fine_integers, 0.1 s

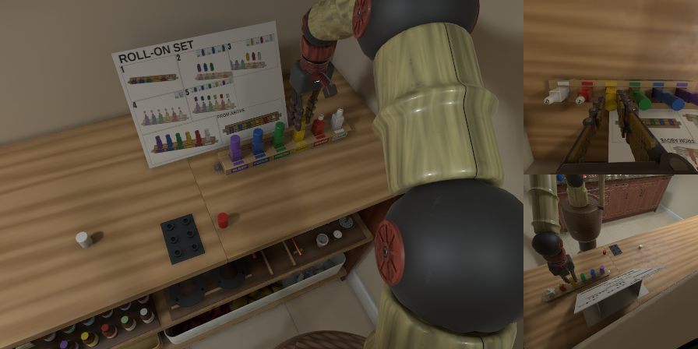R 694 252 103, 0 0 -100, -72 69 0, 23. Base. Camera 11 172 796, 55 14 -82, 33 -94 6
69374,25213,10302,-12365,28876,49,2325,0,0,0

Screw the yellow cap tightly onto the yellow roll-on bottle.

69438,25216,10308,-4876,31036,41,1359,14,2,1
